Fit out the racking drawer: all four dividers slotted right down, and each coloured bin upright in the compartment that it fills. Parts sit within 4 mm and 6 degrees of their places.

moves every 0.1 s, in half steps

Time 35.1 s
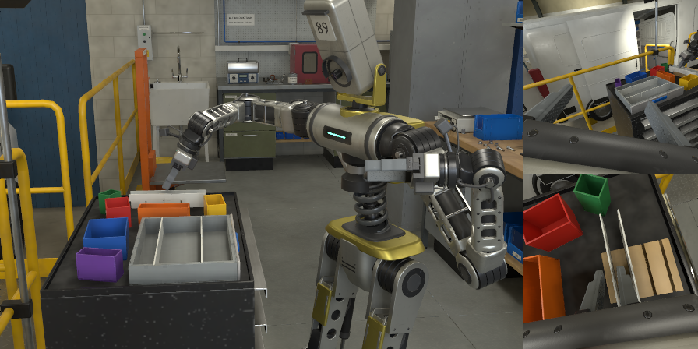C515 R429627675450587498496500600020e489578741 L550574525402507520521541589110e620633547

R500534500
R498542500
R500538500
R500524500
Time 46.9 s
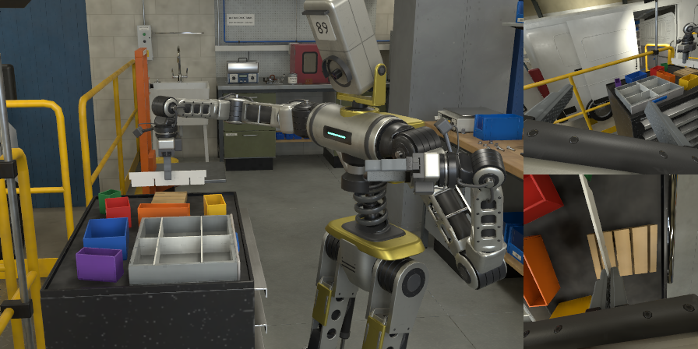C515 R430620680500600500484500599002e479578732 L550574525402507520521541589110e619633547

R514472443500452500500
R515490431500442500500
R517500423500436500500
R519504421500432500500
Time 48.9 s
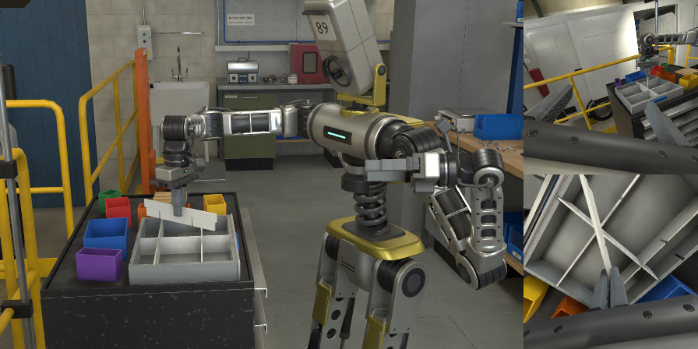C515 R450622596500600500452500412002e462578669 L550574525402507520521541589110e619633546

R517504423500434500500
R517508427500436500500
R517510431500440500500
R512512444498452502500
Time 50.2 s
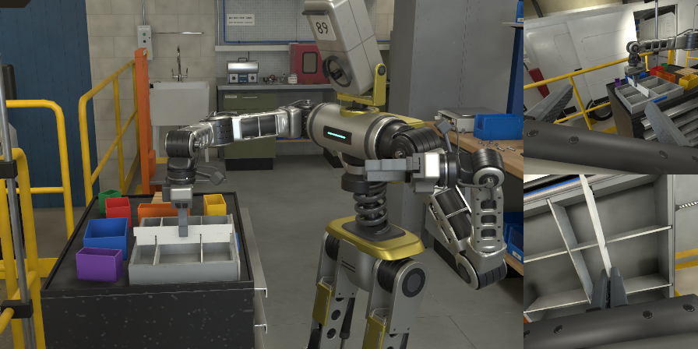C515 R454627576500600500509500400002e469578647 L550574525402507520521541589110e619633546

R502506500
R502512500500498498500
R500518500
R500520500
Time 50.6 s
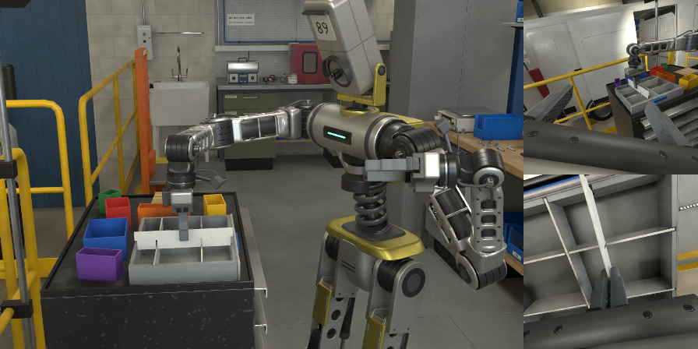C515 R455630576501600500510500401002e469580647 L550574525402507520521541589110e619633546

R500522500
R500524500
R500524500
R500524502
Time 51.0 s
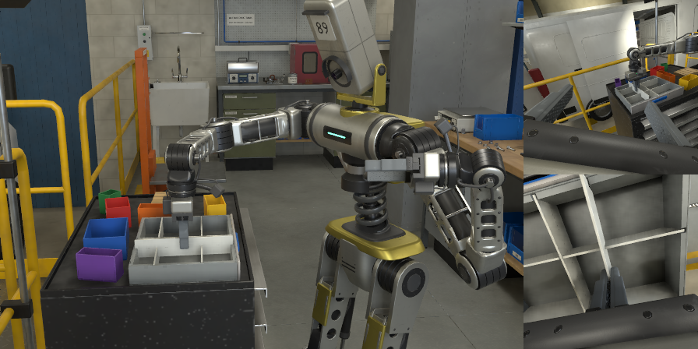C515 R455635576500600500510500401002e470582647 L550574525402507520521541589110e619633546

R500522500
R500520500
R500516500
R500512500
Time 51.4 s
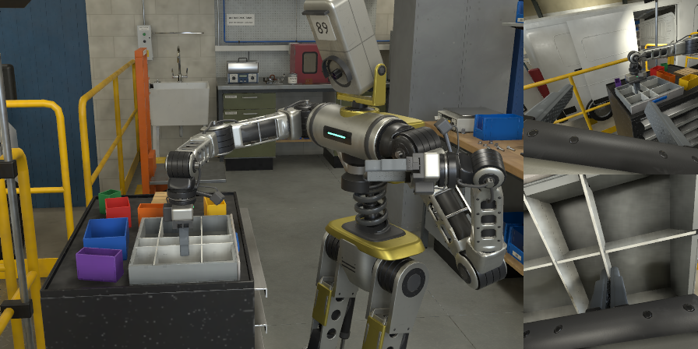C515 R455639577501600500510500401002e470584647 L550574525402507520521541589110e619633546

R500506500
hold
hold
R500502500500500500518
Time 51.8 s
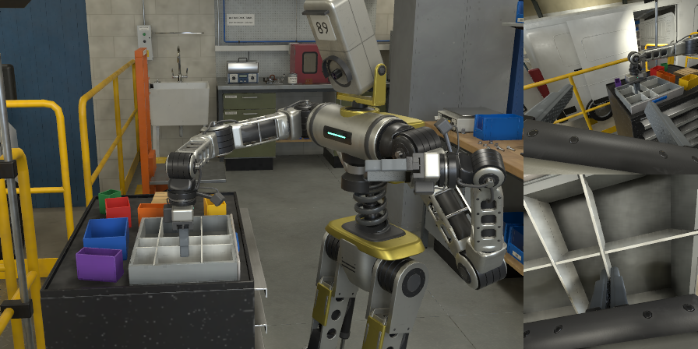C515 R455639577500600500510500401005e470585647 L550574525402507520521541589110e619633546

hold
hold
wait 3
R500492500
R500482500
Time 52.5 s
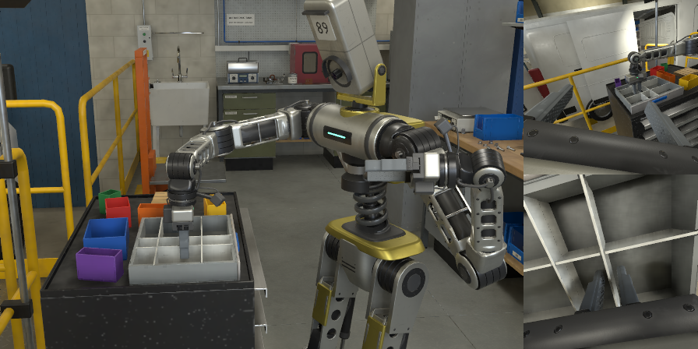C515 R455639577500600500510500401020e470584647 L550574525402507520521541589110e619633546

R500468500
R500456500
R500450500
R500452500
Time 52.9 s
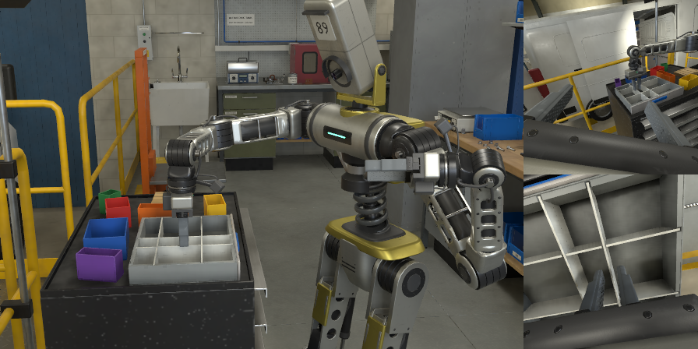C515 R454630577500600500510500401020e469580647 L550574525402507520521541589110e619633546

R500464500
R500476500
hold
hold
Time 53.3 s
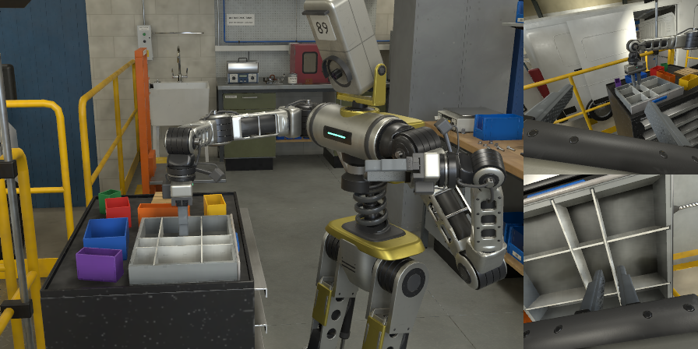C515 R454625577500600500510500401020e469577647 L550574525402507520521541589110e619633546

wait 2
B500500501
B500500511
B500500527
R502498496 L502500498 B500500545
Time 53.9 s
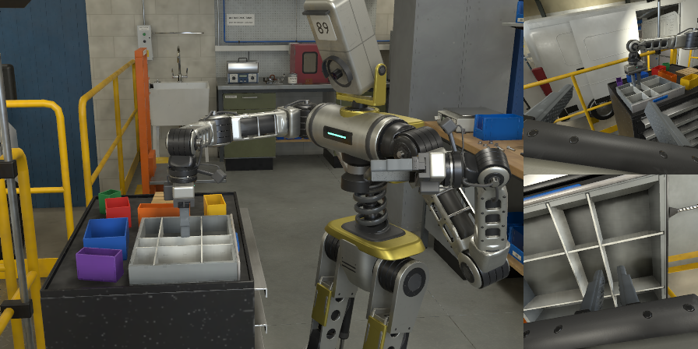C515 R457625573500600500514500401020e469577643 L554574525402507517518541589110e623633548

R504498496 L504500498 B500500557
B500500561
R500500500 B500500556
B500500544
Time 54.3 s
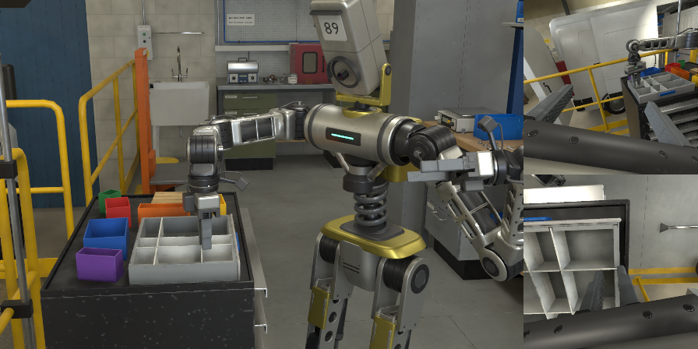C515 R471625553500600500530500405020e471577625 L575574523400507500503541591110e638633558

B500500527
R498500502
R496500504 L496500502
hold
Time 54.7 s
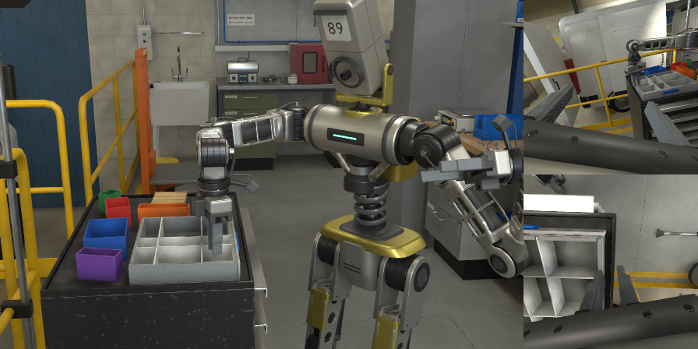C515 R475625549500600500535500406020e471577620 L580574523400507495498541591110e642633561

hold
hold
hold
hold
R498500512500506498500
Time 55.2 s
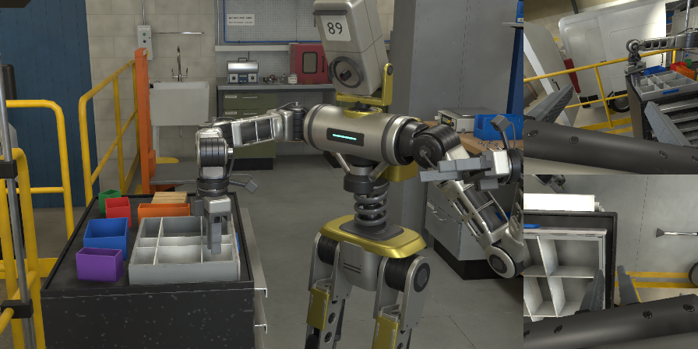C515 R474625549500600500535500406020e471577621 L580574524400507495498541591110e642633561

R497500526498512498500
R494500548496522494500
R493500570494532492500
R488498592494542490500
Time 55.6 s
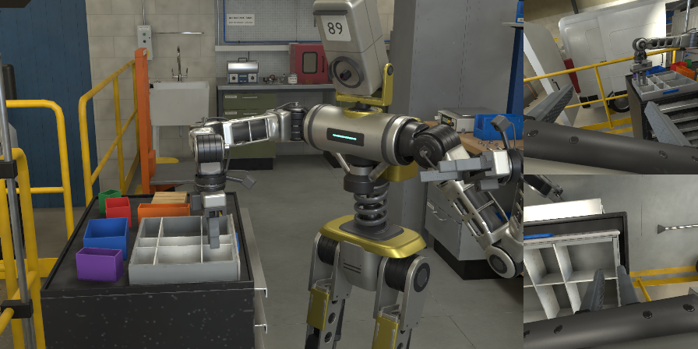C515 R473625558503600497520496402020e463579631 L580574523400507495498541591110e642633561

R488498606495550486500
R487498614495554484500
R487498614493554486500
R485498613493554486500
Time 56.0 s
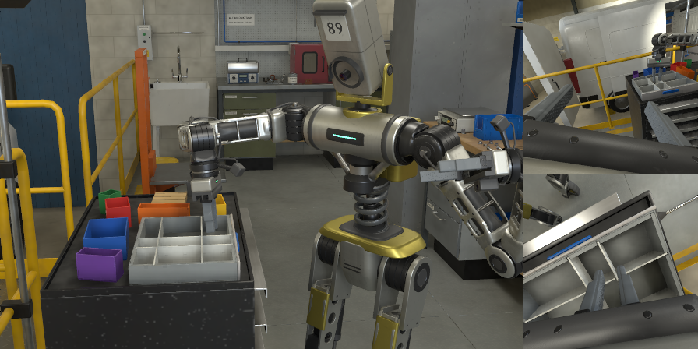C515 R471624582510599488481491402020e453583658 L580574523400507495498541591110e642633561

R485498615495554484500
R485498615495554486500
R485498613493554486500
R485498613493554486500
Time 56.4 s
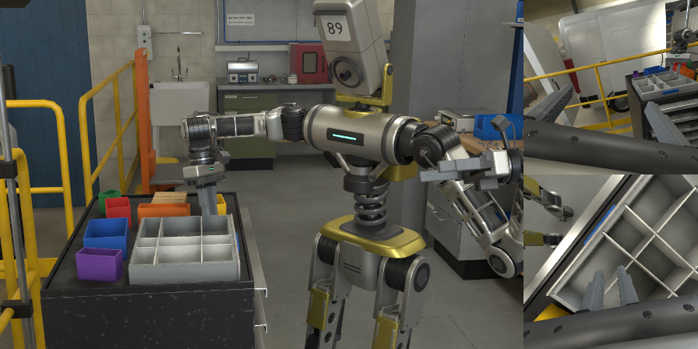C515 R468624606514596478443489418020e453584689 L580574523400507495498541591110e642633561

R483498613493554486500
R483498613495554486500
R483498613495554486500
R483500611493552486500
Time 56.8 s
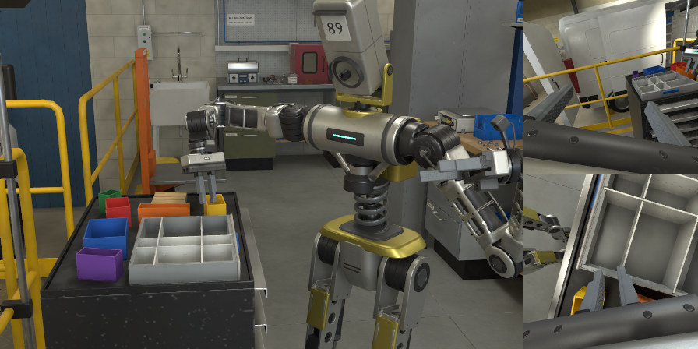C515 R464623630513594467415493448020e469577720 L580574524400507495498541591110e642633561

R484502603493548486500
R486504586494540490500e591468566
R487506566496532492500
R492508542498520494500
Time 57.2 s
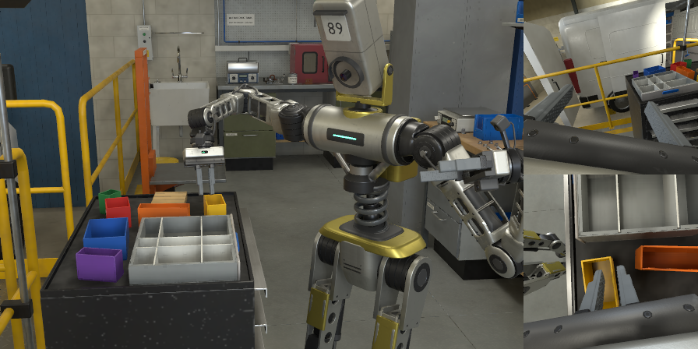C515 R461624649509591459403499477020e489569736 L580574524400507495498541591110e642633561

R495508522500510498500
R498506508
hold
hold
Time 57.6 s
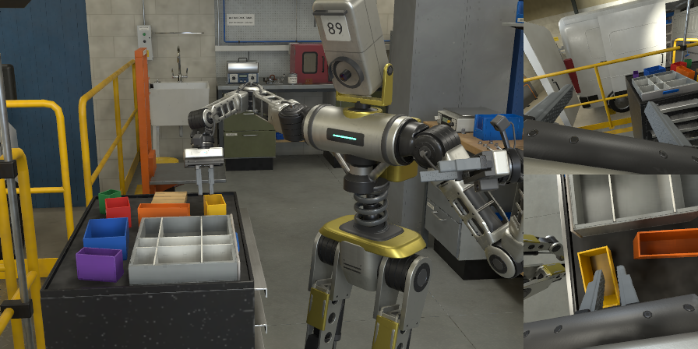C515 R461625652508591458402500481020e492568737 L580574524400507495498541591110e642633561

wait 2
R500508500
R500516500
R500524500
R500530500
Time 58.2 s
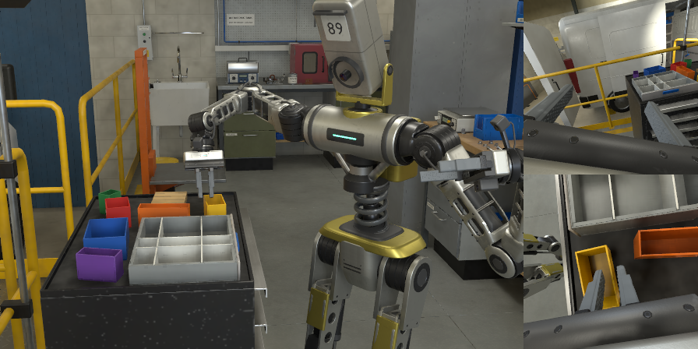C515 R461628652508591458402500481020e491568737 L580574523400507495498541591110e642633561

R500526500
R500516500
R498508500
hold
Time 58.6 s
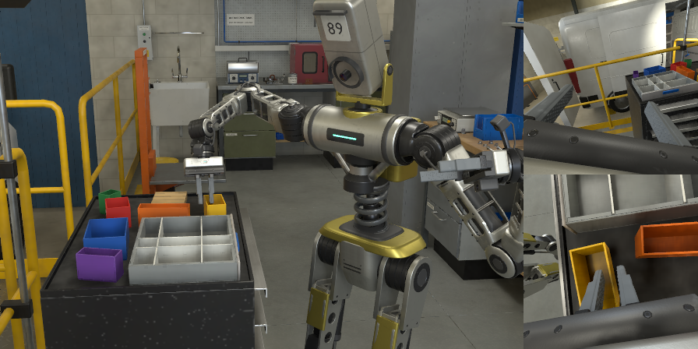C515 R461632652508591458402500481020e491568737 L580574523400507495498541591110e642633561

R500500500
R500500500500500498480
hold
R500500500
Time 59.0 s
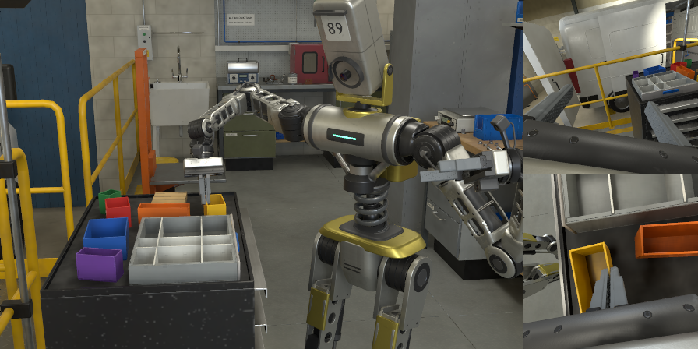C515 R461632652509591458402501481002e490568737 L580574523400507495498541591110e642633561

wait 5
R500500502
hold
hold
hold
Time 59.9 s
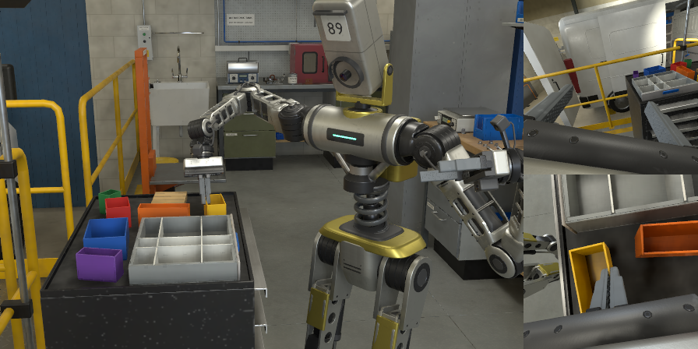C515 R461632652509591458402501481002e491568737 L580574523400507495498541591110e642633561

R500490500
R500478500
R500460496500502500500
R498448490500506500500
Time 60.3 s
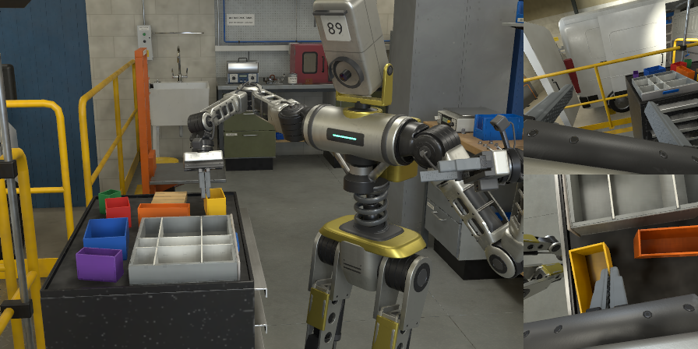C515 R461626652508591458402500482002e491568737 L580574524400507495498541591110e642633561

R495444476500518500500
R494448460500528500500
R490462442500542500500
R485478429500552500500
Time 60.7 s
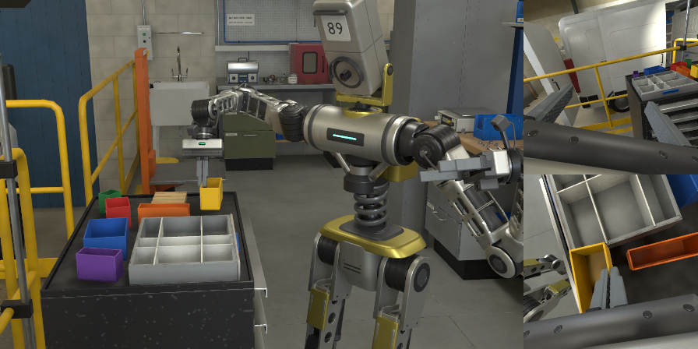C515 R459617642498591458400500507002e486569734 L580574524400507495498541591110e642633561

R483488419500560500500
R483490417500564500500
R483492417498564500500
R485492417498564500500e415542388
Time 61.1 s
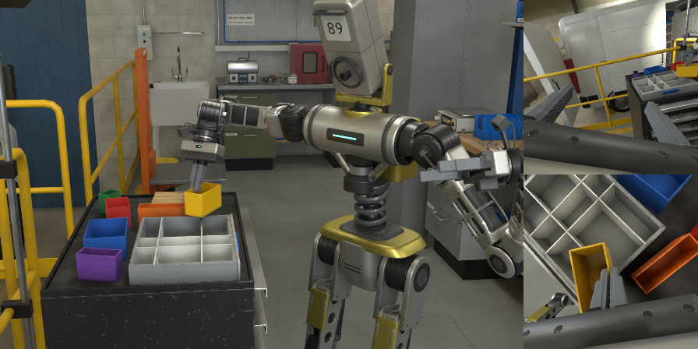C515 R455615624480591463413500550002e468577718 L580574524400507495498541591110e642633561

R485492417498566500500
R485490417500566500500
R485492417500564500500
R487494419500564500500
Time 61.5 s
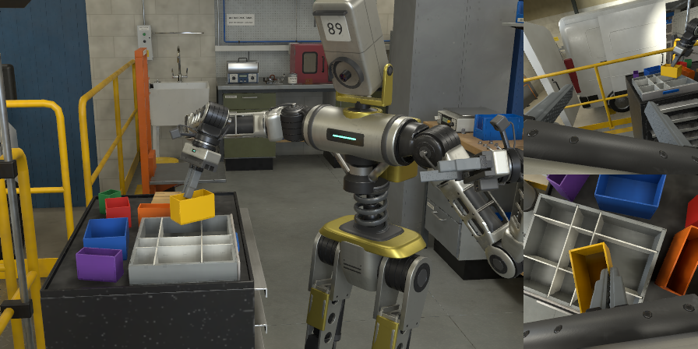C515 R452613607465591477446500584002e454584690 L580574523400507495498541591110e642633561

R489496423498562500500e483494371
R491498428498556500500e492470392
R492500442500546502500e500462414
R496502456500536502500e503470438
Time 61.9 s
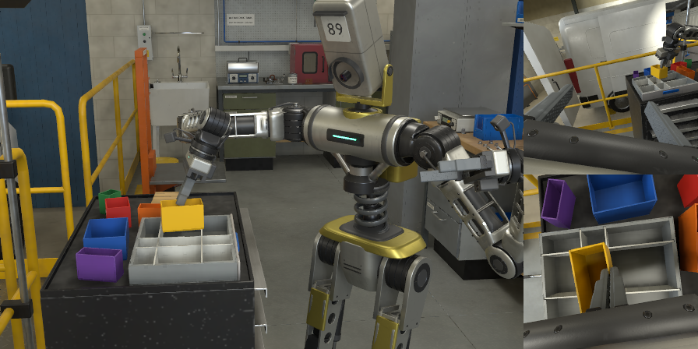C515 R450613593458591493482500598002e451580666 L580574523400507495498541591110e642633561

R497506472498522500500e504480462
R499508486498512500500e501490484
R498504496e502494494
hold
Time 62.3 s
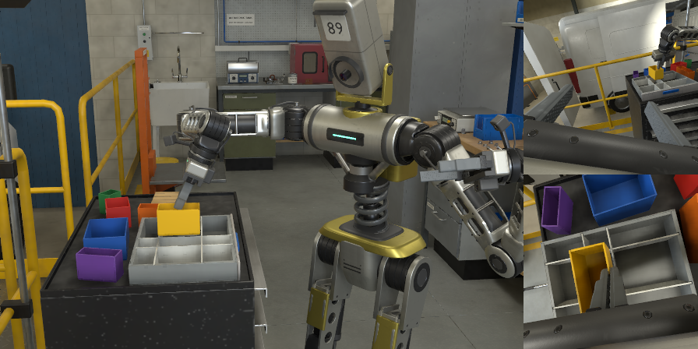C515 R449614590458590496490500600002e452577660 L580574524400507495498541591110e642633561

hold
hold
R500506500500500498500
R500514500e502492502
R500524500e500488506
